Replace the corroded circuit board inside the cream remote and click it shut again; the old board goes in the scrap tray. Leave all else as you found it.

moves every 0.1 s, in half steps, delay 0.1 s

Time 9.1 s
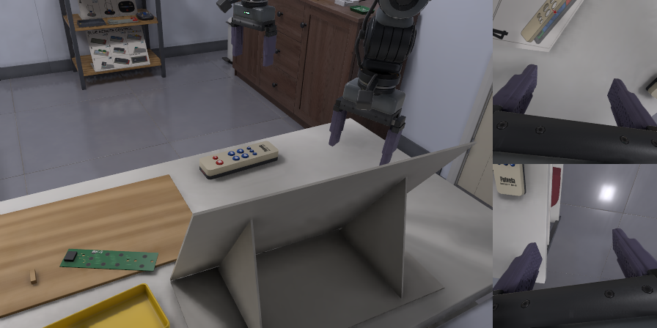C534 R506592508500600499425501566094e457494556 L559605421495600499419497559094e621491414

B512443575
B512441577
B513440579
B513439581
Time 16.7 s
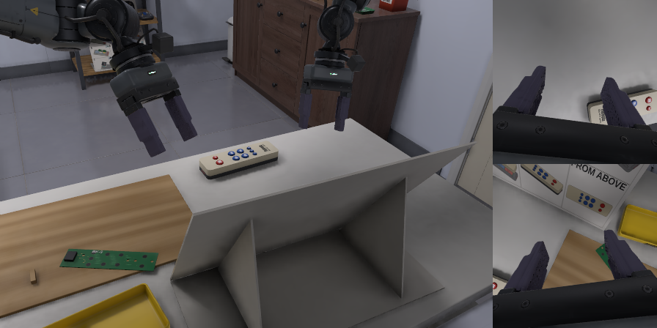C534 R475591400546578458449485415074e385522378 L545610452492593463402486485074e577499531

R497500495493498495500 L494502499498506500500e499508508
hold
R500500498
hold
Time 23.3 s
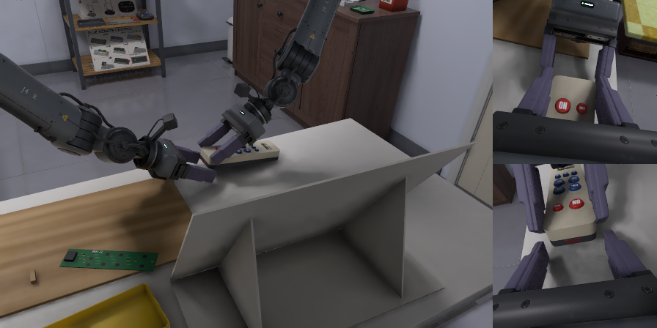C534 R484636452577549541547500412074e400542388 L484627451425552459453500588055e561530521

R504500503
hold
R500500500500500500460
R500500500500500500460
R500500500500500500460
hold
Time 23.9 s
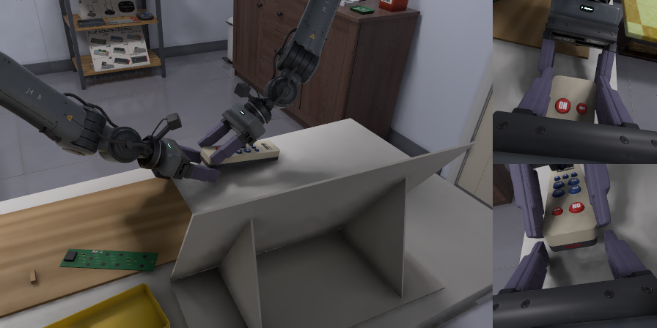C534 R485636452577549541547500412074e401542388 L484627451425552459453500588055e561530521

hold
R500500500500500500460
R500500500500500500490
R500500500500500500490
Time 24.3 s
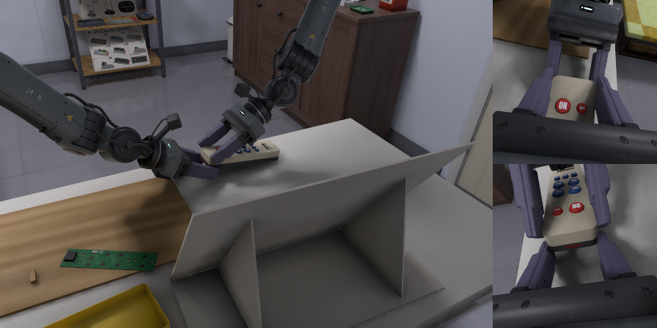C534 R485636452577549541547500412055e401542388 L484627451425552459453500588055e561530521

R500500500500500500490
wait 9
L500496500
R500502500 L500494500
R500504500 L500492500
R500504500 L502494500
L502494502
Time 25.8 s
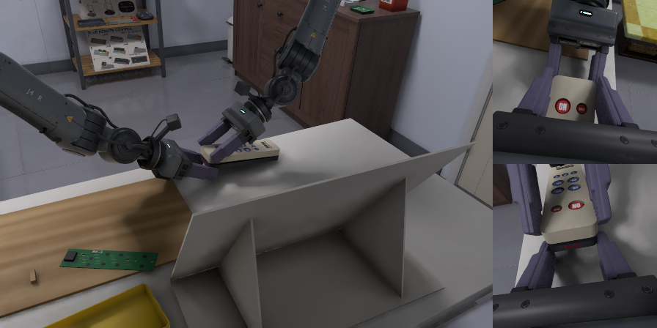C534 R485637452577549541547500412055e401543389 L484626451424551459453500588055e562529521

R498504500 L502494502
L500496500
L500498500
hold
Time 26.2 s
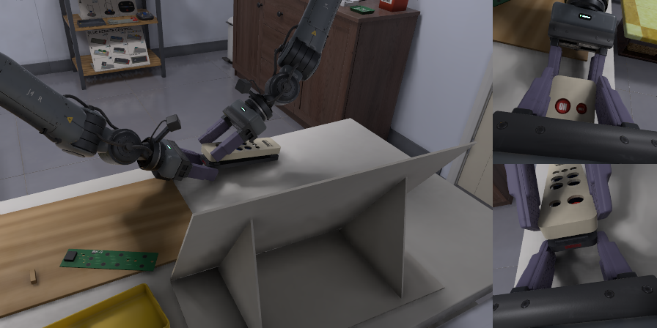C534 R485637452577549541547500412055e401543389 L484625452424551459453500588055e562529522

hold
R500500500 L500504500
R500498500 L498508500
L498508500
R500496500 L498506500500500500512
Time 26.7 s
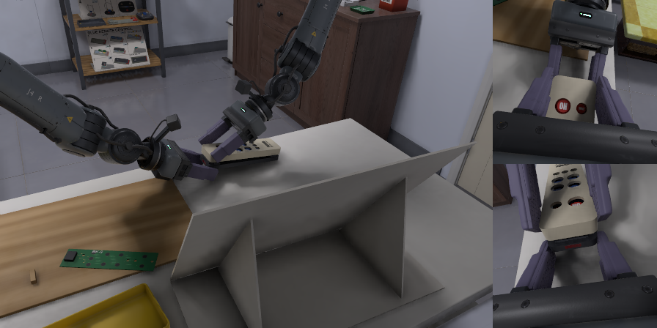C534 R485637452577549541547500412055e401543389 L484625452424551459453500588055e562529521

hold
hold
hold
hold
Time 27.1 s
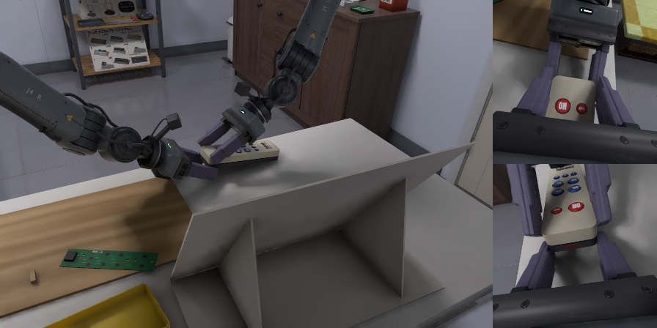C534 R485636452577550541547500412055e401542388 L484626452424551459453500588064e561530521

hold
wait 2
L509506505506500487500
L521512511512500475500
L525512512514498474500
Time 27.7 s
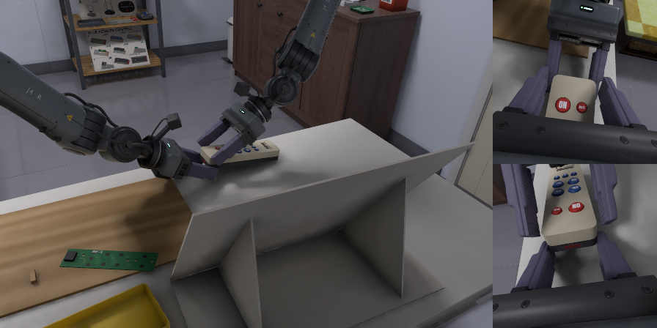C534 R485636452577550541547500412055e401542388 L485627452428558461453500588067e563527520

L525514512516498472500
L522514513516500472500
L522512513514502472500e503488490
L525510512514500472500
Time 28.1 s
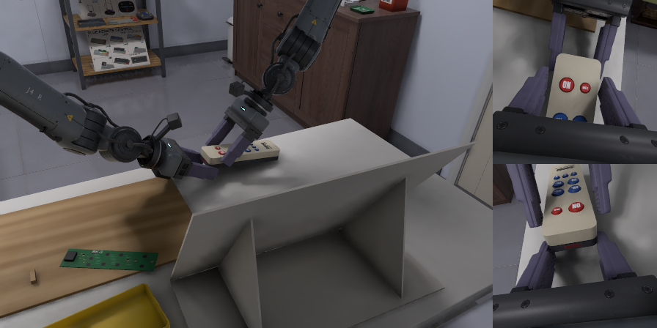C534 R485636452577550541547500412055e401542388 L490630455441574467452500588067e565523517

L524512514516500472500
L527512512516500472500e497494479
L527510512516500472500e494502487
L524510516516500472500e491500478
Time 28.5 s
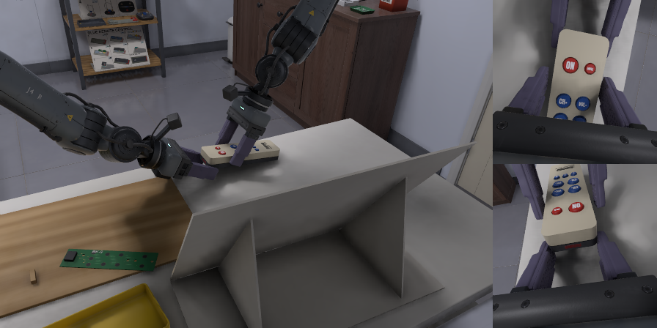C534 R485636452577550541547500412055e401542388 L496633458461589478452500588067e564522513

L522508513514500474500
L515504506508500485500
L506502501503500494500
hold
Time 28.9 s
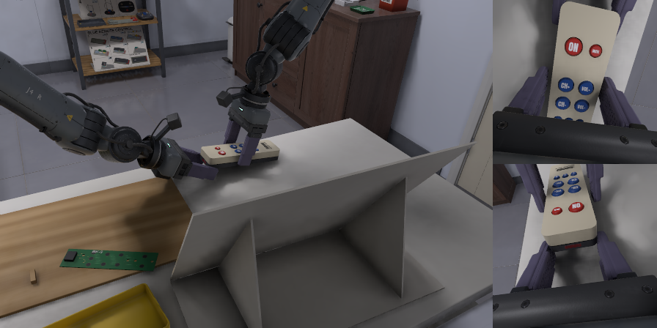C534 R485636452577550541547500412055e401542388 L500634460474596486452500588067e563521509

L498500500500500500460
L498500500500500500460
L500500500500500500460
L500500502
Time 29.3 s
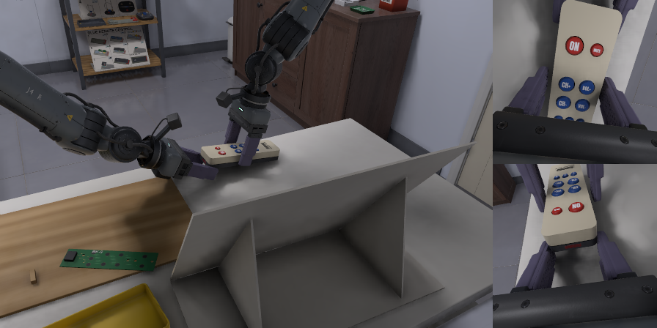C534 R485636452577550541547500412055e401542388 L500634460475596486452500588067e563521509

L500500500500500500460
L500500500500500500490
L500500500500500500490
L500500500500500500490
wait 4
R500500500500500500517
hold
hold
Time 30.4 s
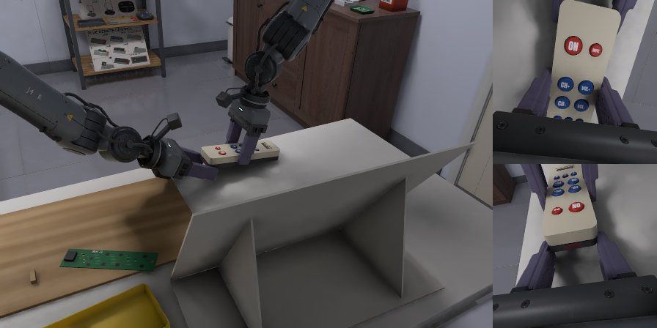C534 R485636452577550541547500412055e401542388 L500634460475596486452500588056e563521509

hold
hold
hold
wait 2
R481492489 L500504500503500496500
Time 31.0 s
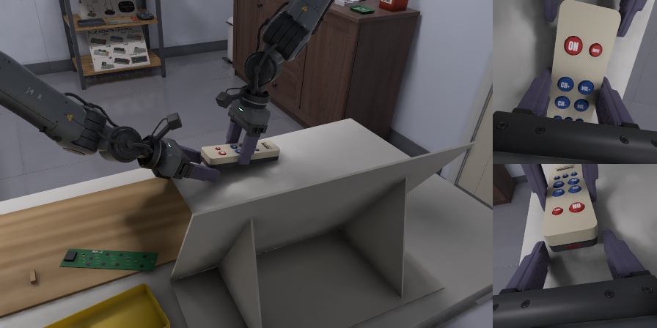C534 R485636452577550541547500412072e401542388 L500634460475596486452500588056e563521509

R464484481 L498510500505500491500
R462476472500500502500 L494512497506500489500
R474466472497500506500 L496512497506500489500
R500452474495498509500 L500512498506500489500
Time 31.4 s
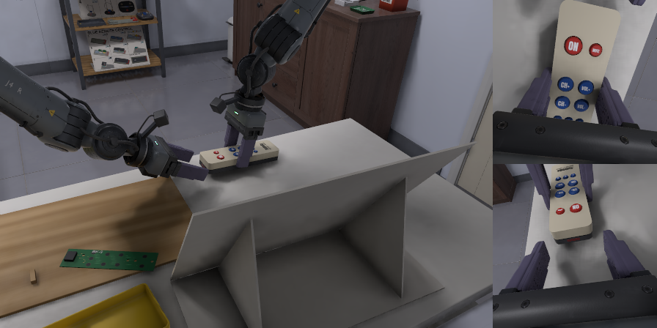C534 R478631447576552540547500412072e395535383 L500637460483598490452500588056e559523504

R518446476494498511500 L500512498505500491511
R516464484495500507500 L500506498503500494500
L500502500
hold
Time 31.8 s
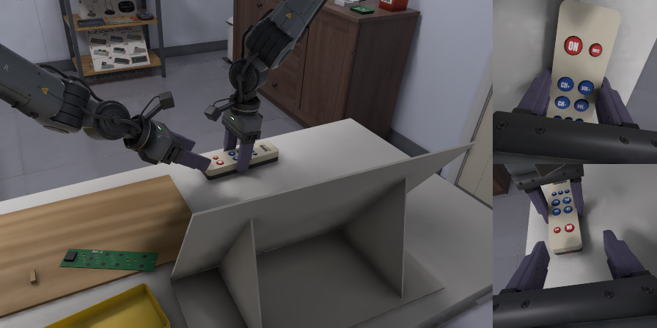C534 R480623444572557539547500412072e394529379 L500638460488599493452500588056e556524501

hold
hold
hold
hold
L500498502494500513500
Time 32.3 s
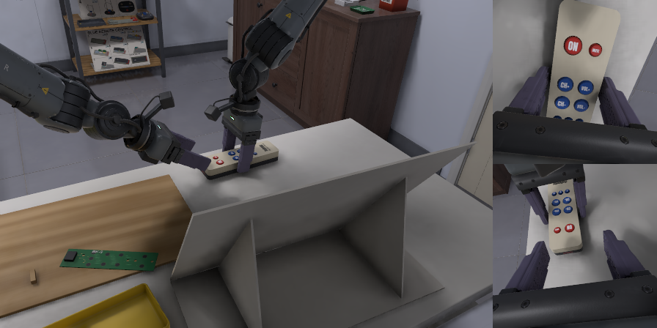C534 R480623444572557539547500412072e394529379 L500638460488599493452500588067e556524501

L500494500486500526500
L504490503484500530500
L502490500483500532500
L500492498483500534500
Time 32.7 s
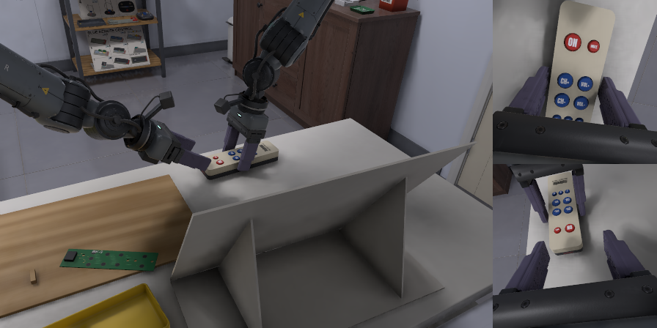C534 R480623444572557539547500412072e394529379 L500637460473595485452500588067e562523509

L502492500481500532500
L502492502481500532500
L502494502483500532500
L502496500483500532500
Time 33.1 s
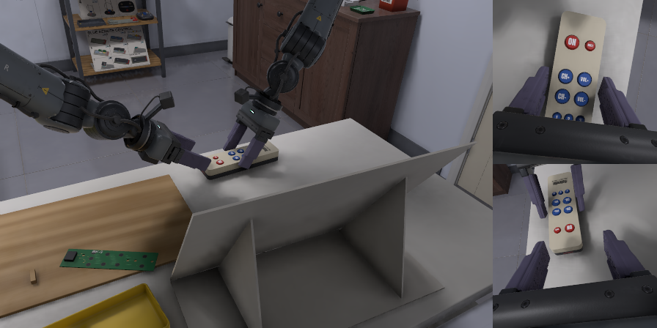C534 R480623444572557539547500412072e394529379 L500635460451583473452500588067e566524522

L502494500483500532500
L504494501484500530500
L504494501484500528500
L502496500489500519500
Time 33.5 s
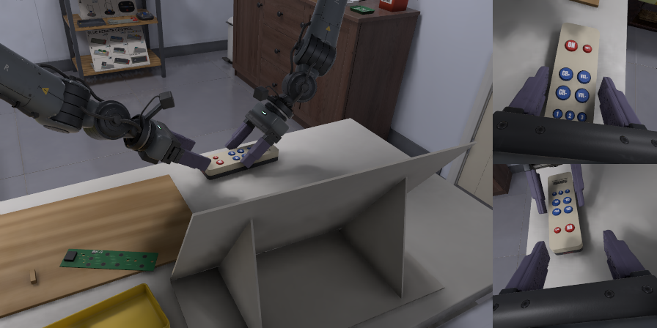C534 R480623444572557539547500412072e394529379 L500634460431562463452500588067e564528530

hold
hold
hold
L498500502500500500460
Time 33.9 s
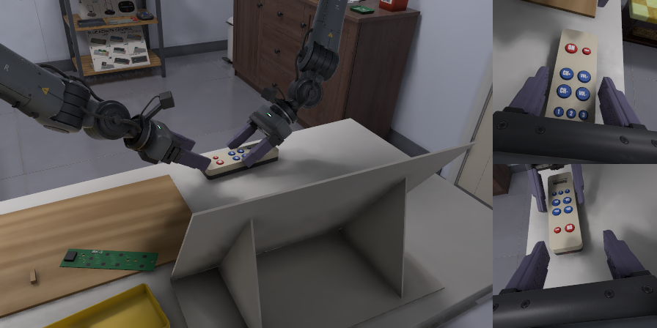C534 R480623444572557539547500412072e394529379 L501634460428557461452500588067e564529530

L500500502500500500460
L500500500500500500460
hold
hold
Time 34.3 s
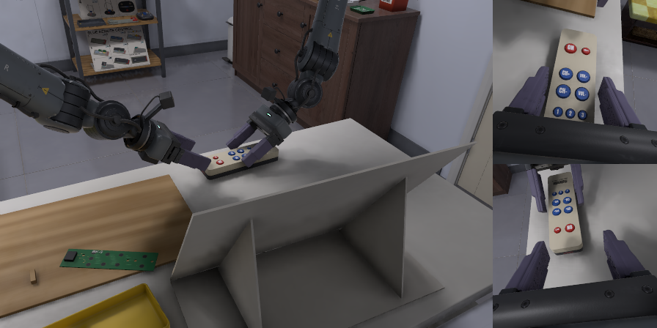C534 R480623444572557539547500412072e394529379 L501633461428557461452500588065e564529530

L500500500500500500460
L500500500500500500490
L500500500500500500490
L500500500500500500490
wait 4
L500488500
L502474500
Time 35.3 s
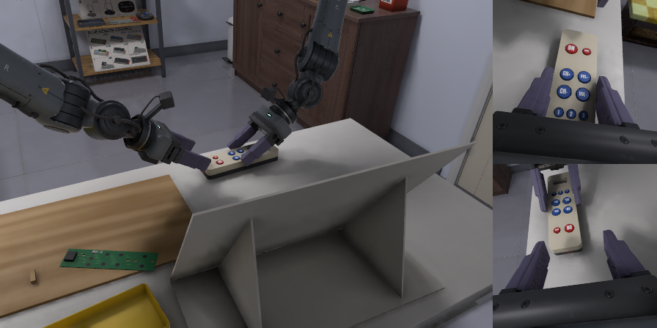C534 R480623444572557539547500412072e394529379 L500633461428557461452500588056e564529531

L508468501
L518468503
L546476505
R505500505500500500486 L574486507
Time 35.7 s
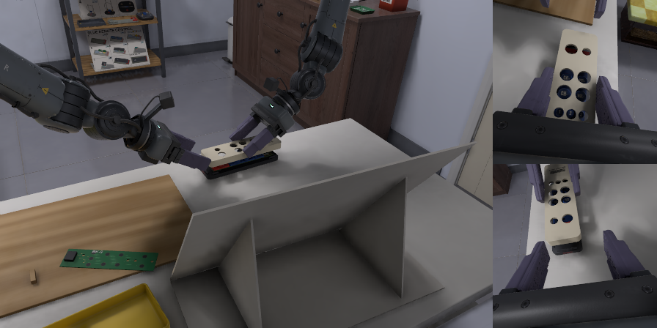C534 R480623444572557539547500412072e394529379 L502627461428557461452500588056e567525533

R526502528 L594494510
R545508551502498500500 L604498509
R545518551e544540518 L607500512
R533522535 L605502511
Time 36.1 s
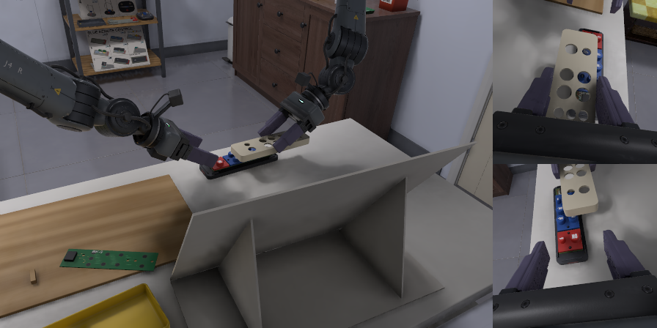C534 R485624450572557539548500412072e398533381 L522625463428557461452500588056e570519535

R516516516 L602502509
L602502507
L604502509
L596502510
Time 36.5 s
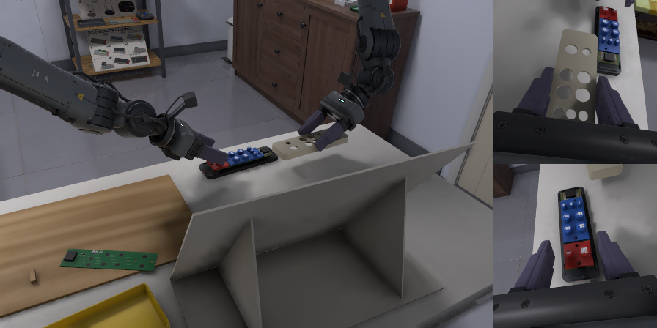C534 R490628455572557540548500412058e403538384 L549626466428557461452500588056e571518531

L558500504
hold
L498502500
hold
